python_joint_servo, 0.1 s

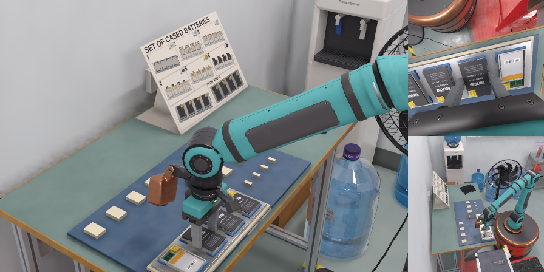R joints -20 -5 126 0 59 21, 513 168 50, 0 1 -100, 1 100 1, 53. Camera 34 904 863, 47 -71 -53, -84 -55 0
arm.servo_j([-0.357, -0.092, 2.204, 0.006, 1.028, 0.364])
arm.gripper.move(0.053)

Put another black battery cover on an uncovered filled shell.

arm.servo_j([-0.356, -0.090, 2.207, 0.006, 1.024, 0.364])
arm.gripper.move(0.050)
